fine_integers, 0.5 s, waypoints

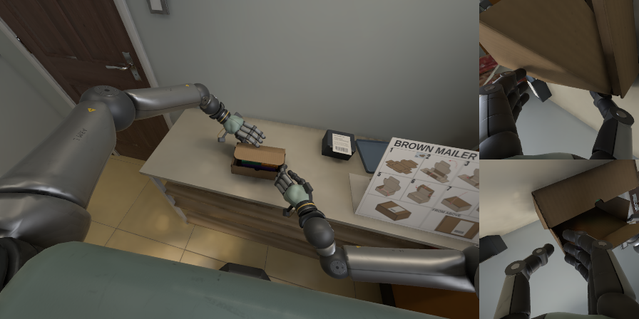R 509 -100 901, 92 32 -22, -23 91 35, 15, tips 0 -17 145, 23 15 147, 0 15 147, -23 15 146. L 652 49 899, -12 -77 -63, 48 51 -71, 102, tips 0 61 145, 23 -59 146, 0 -59 147, -23 -59 147. Base. Head 10 52. Camera 128 13 1445, 60 11 -79, 17 -99 0
50930,-9982,90128,259,18191,4994,1496,0,-1744,14466,2303,1482,14683,0,1523,14714,-2303,1532,14639,65161,4946,89878,7676,26315,-13015,10184,0,6075,14497,2303,-5917,14649,0,-5879,14666,-2303,-5882,14651,0,0,0,1732,9092

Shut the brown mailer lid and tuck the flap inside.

46319,-9573,91492,1763,21364,8124,1489,0,-1700,14469,2303,1413,14687,0,1534,14710,-2303,1595,14638,65163,4883,89786,7696,26312,-12997,10276,0,6147,14488,2303,-5867,14672,0,-5951,14655,-2303,-5952,14645,6,-3,3,1713,9107
